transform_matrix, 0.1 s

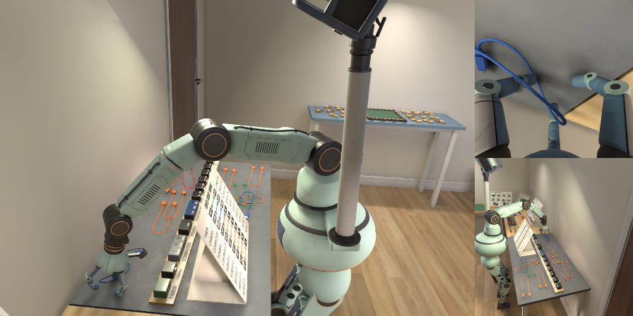R 620 264 14, 20 1 -98, 0 100 1, 60, tips 0 -38 140, 32 21 140, -33 19 140. Base. Camera 180 1069 843, 7 -91 -41, -100 -9 4
matrix: -0.980 -0.001 0.198 0.620 0.000 1.000 0.006 0.264 -0.198 0.005 -0.980 0.014; gripper: 0.060; thumb: 0.000 -0.038 0.140; index: 0.032 0.021 0.140; middle: -0.033 0.019 0.140
base: 0.000 0.000 0.000

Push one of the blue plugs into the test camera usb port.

matrix: -0.980 -0.003 0.200 0.619 -0.004 1.000 -0.004 0.263 -0.200 -0.004 -0.980 0.016; gripper: 0.052; thumb: 0.000 -0.033 0.138; index: 0.028 0.016 0.138; middle: -0.027 0.016 0.139
